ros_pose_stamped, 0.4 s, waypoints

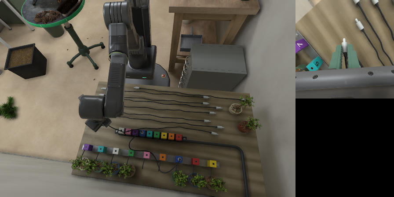R 632 -42 84, -3 -17 -98, -86 51 -6, 11. Base. Camera 784 221 740, -40 -11 -91, -11 99 -7
pose: {position: {x: 0.6324, y: -0.0418, z: 0.0844}, orientation: {x: 0.490, y: -0.867, z: 0.067, w: 0.055}}
gripper: {position: 0.0107}
base: {forward: 0.0000, left: 0.0000, turn_left: 0.000}

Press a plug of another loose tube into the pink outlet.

pose: {position: {x: 0.6310, y: -0.0210, z: 0.1337}, orientation: {x: 0.333, y: -0.936, z: 0.045, w: -0.107}}
gripper: {position: 0.0000}
base: {forward: 0.0000, left: -0.0002, turn_left: 0.000}
